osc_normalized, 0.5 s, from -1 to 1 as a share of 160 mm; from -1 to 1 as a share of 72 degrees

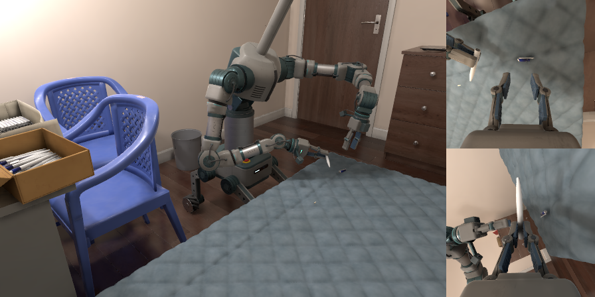R 489 35 102, 74 62 -28, -35 -1 -94, 9. L 557 135 132, -17 -10 -98, 31 94 -15, 40. Base. Camera 1068 -1167 691, -65 64 -40, 71 71 -2

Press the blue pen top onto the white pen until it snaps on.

[-0.094, 0.120, -0.096, -0.079, 0.067, 0.269, 1.00, 0.028, 0.038, -0.091, 0.029, -0.023, 0.473, 0.17, 0.000, 0.000, 0.000]
